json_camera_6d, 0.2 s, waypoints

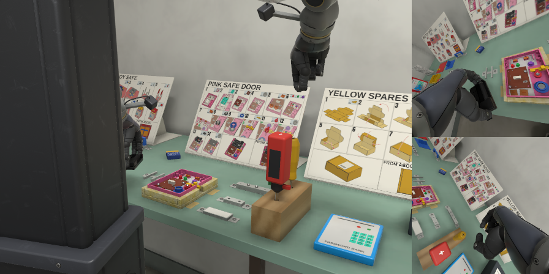R 209 -99 814, 1 96 27, 9 -27 96, 5, tips 17 33 106, 18 61 108, 6 43 74, -10 40 66, -22 39 59. L -205 56 1001, 1 96 26, -11 26 -96, 76, tips 14 -3 124, 24 -94 125, 6 -94 125, -10 -43 55, -22 -41 51. Base. Camera 428, -1 -96 -27
{"right": {"position": [0.209, -0.099, 0.814], "rotation": [-0.996, -0.014, 0.087, 0.087, -0.267, 0.960], "gripper": 0.005, "thumb": [0.017, 0.033, 0.106], "index": [0.018, 0.061, 0.108], "middle": [0.006, 0.043, 0.074], "ring": [-0.010, 0.040, 0.066], "little": [-0.022, 0.039, 0.059]}, "left": {"position": [-0.205, 0.056, 1.001], "rotation": [0.994, 0.019, -0.109, -0.110, 0.262, -0.959], "gripper": 0.076, "thumb": [0.014, -0.003, 0.124], "index": [0.024, -0.094, 0.125], "middle": [0.006, -0.094, 0.125], "ring": [-0.010, -0.043, 0.055], "little": [-0.022, -0.041, 0.051]}, "base": [0.000, 0.000, 0.000]}

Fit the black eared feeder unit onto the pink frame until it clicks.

{"right": {"position": [0.209, -0.099, 0.814], "rotation": [-0.996, -0.015, 0.087, 0.087, -0.267, 0.960], "gripper": 0.004, "thumb": [0.017, 0.032, 0.106], "index": [0.018, 0.062, 0.107], "middle": [0.006, 0.043, 0.073], "ring": [-0.010, 0.040, 0.065], "little": [-0.021, 0.039, 0.060]}, "left": {"position": [-0.185, 0.056, 1.007], "rotation": [1.000, -0.015, 0.018, 0.021, 0.261, -0.965], "gripper": 0.061, "thumb": [0.016, -0.041, 0.118], "index": [0.023, -0.074, 0.126], "middle": [0.006, -0.075, 0.123], "ring": [-0.010, -0.043, 0.055], "little": [-0.021, -0.041, 0.051]}, "base": [0.000, 0.000, 0.000]}
